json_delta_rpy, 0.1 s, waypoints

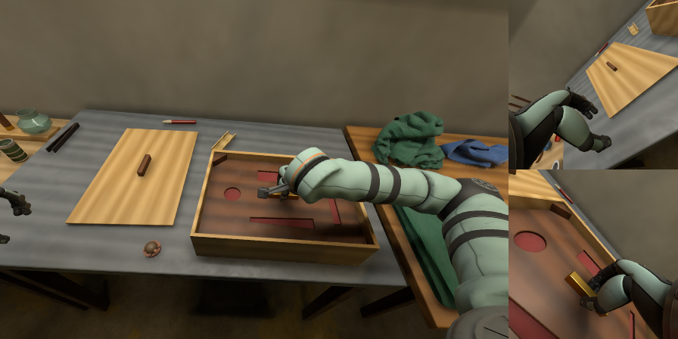R 463 -226 96, -2 1 -100, 95 -32 -2, 12, tips 12 27 105, 17 51 106, 3 51 106. L 501 302 145, -1 0 -100, -98 19 1, 42, tips 12 -12 105, 18 -67 105, 3 -67 105. Base. Head -19 35. Camera 191 -28 524, 63 -27 -73, -32 -95 7

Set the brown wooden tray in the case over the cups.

{"right": {"position": {"x": 0.0, "y": -0.2, "z": -0.4}, "rotation": {"roll": 0.0, "pitch": 0.1, "yaw": 0.0}, "grip": 0.26, "thumb": {"thumb_x": -0.1, "thumb_y": -4.5, "thumb_z": 0.0}, "index": {"index_x": 0.0, "index_y": 4.2, "index_z": 0.0}, "middle": {"middle_x": 0.0, "middle_y": 4.4, "middle_z": 0.0}}, "left": {"position": {"x": -24.5, "y": -96.3, "z": -44.9}, "rotation": {"roll": -0.4, "pitch": -0.3, "yaw": -19.4}, "thumb": {"thumb_x": 0.6, "thumb_y": 0.8, "thumb_z": -0.3}, "index": {"index_x": 0.0, "index_y": 0.7, "index_z": -0.2}, "middle": {"middle_x": 0.0, "middle_y": -0.9, "middle_z": 0.8}}, "head": {"pan": 1.0, "tilt": -0.1}}
